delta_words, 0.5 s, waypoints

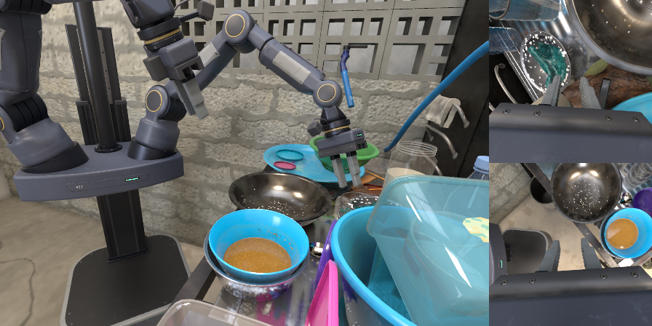R -90 83 478, 33 91 24, 59 0 -81, 34. L 271 263 557, 25 88 -39, -49 47 74, 30. Camera 1108, 1 37 93, 100 -3 0

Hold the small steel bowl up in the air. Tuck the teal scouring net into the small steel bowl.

R right 0 tipaway 0 L left 35 up 68 away 54 tipaway 0
